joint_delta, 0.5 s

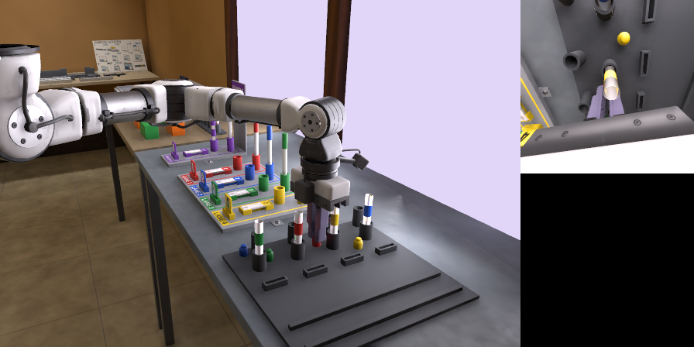R joints -24 85 89 105 95 92 105, 675 -236 844, 1 0 -100, -10 -99 0, 8. Torso joints 608. Base. Camera 147 -703 1239, 60 72 -36, 77 -64 -1

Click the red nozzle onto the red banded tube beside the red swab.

R482587422632526544338492 T501 B500500500
